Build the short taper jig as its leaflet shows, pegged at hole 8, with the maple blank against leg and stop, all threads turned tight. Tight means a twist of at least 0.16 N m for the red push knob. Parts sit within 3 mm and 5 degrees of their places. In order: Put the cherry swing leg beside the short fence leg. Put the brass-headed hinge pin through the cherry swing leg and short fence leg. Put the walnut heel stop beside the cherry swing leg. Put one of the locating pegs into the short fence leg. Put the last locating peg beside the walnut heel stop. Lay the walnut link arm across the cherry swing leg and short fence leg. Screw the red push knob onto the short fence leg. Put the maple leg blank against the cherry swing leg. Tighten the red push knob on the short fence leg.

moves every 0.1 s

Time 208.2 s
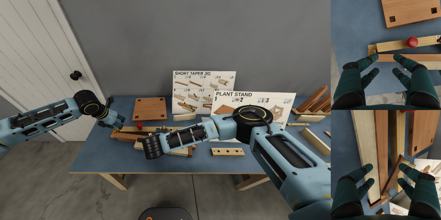C545 R495633327510582557513442581054t519465631i519535631m481535631r481465631e563567300 L439617343505596528599498488030t519523631i519477631m481477631r481523631e382561272 E500545

R503517509 L567512531476462501500
R502513503 L560516526479467499500
R501510500 L549519519483474498500
R500507496 L532515511490484498500
R498503494
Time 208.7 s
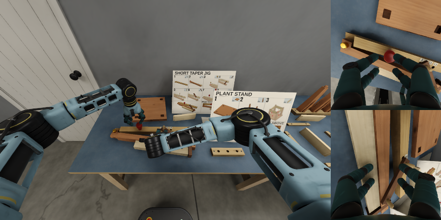C545 R495638329509582557513442581052t519466631i519535631m481535631r481466630e562569299 L459623352499600501595500530030t519523631i519477631m481477631r481523631e408565294 E500545

R498502492r500499501 L507504501
R497502491t500496501r500497501
R498501491r500496501
R498500491t500495501r500495501
R499495493t500494501r500494501
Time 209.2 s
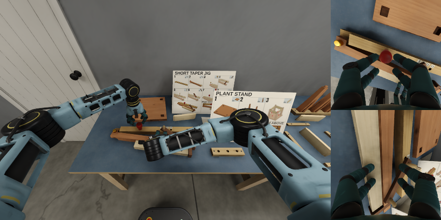C545 R494638327509582557513442581050t519468631i519535631m481535631r481468631e561569299 L461624352500600500595500532030t519523631i519477631m481477631r481523631e410565295 E500545

R499488495t500493501r500494501
R501478497r500494500
R502468498t500499500r500499500e504483503
R502464499t500502499r500502499e505481503
R502465498t500503499e504481503
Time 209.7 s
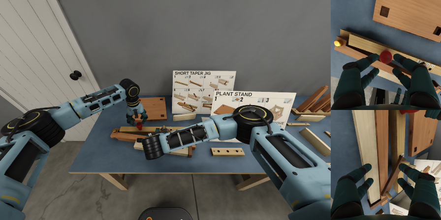C545 R494630325509582557513442581056t519463632i519535631m481535631r481463631e563566300 L461624352500600500595500532030t519523631i519477631m481477631r481523631e410565295 E500545

R502474499
Rr500501500
hold
hold
hold
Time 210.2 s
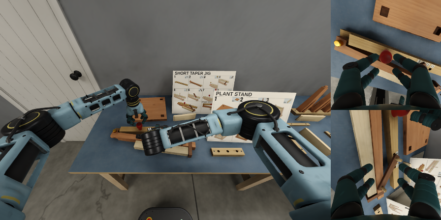C545 R494624325509582557513442581054t519465631i519535631m481535631r481465631e564562300 L461624352500600500595500532030t519523631i519477631m481477631r481523631e410565295 E500545

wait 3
R500500499
hold
hold
R500511503
R500523507
R501532510
R502534510
